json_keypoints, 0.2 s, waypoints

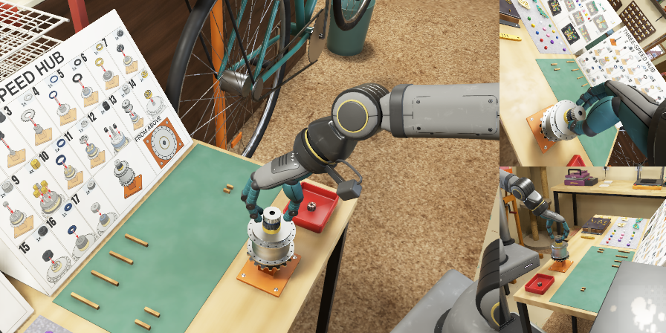R 373 139 133, -1 0 -100, 78 62 -1, 29, tips 12 18 104, 20 60 106, 5 60 105. Camera 14 538 722, 53 -51 -68, -69 -72 1
{"arm": {"points": [374.0, 139.5, 252.9, 353.5, 123.7, 133.1, 392.3, 154.5, 132.7], "thumb": [12.3, 18.0, 104.4], "index": [20.0, 60.2, 105.5], "middle": [5.0, 59.9, 105.5]}}

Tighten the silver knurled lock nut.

{"arm": {"points": [374.5, 139.7, 253.3, 368.5, 115.6, 133.3, 380.2, 163.5, 133.2], "thumb": [12.5, 17.7, 104.4], "index": [20.0, 60.1, 105.6], "middle": [5.0, 60.0, 105.4]}}
